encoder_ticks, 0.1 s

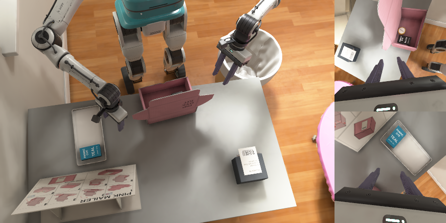R joints 74 47 -81 84 73 -87 97, 530 -317 882, 4 -11 -99, -86 -51 2, 76. L joints 67 48 -61 108 77 -84 -14, 505 161 987, 25 -28 -93, -92 -38 -13, 50. Torso joints 402. Base. Camera 953 -232 2083, -31 12 -94, 29 96 2
2885,2581,1124,3008,2875,1055,3147,76,2813,2593,1355,3278,2919,1098,1885,50,402,0,0,2048

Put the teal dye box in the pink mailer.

2885,2563,1141,2869,2865,1057,3174,76,2813,2593,1355,3277,2919,1097,1885,50,402,0,0,2048
